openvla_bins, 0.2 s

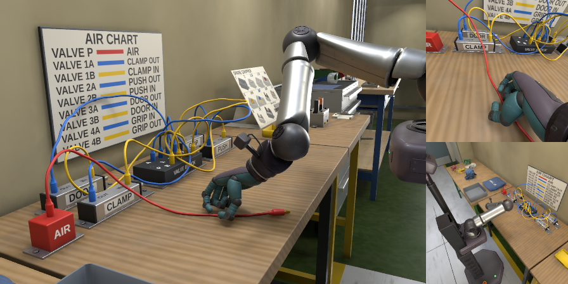R 2 166 835, -37 93 -7, -61 -18 77, 14, tips 17 26 106, 17 68 107, 6 43 74, -10 40 66, -22 39 59. Base. Camera 366, -2 -97 -24

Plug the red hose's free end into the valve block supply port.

128 108 125 128 118 125 39 128 128 128 128 128 128 128 128 128 128 128 128 128 128 128 128 128 128
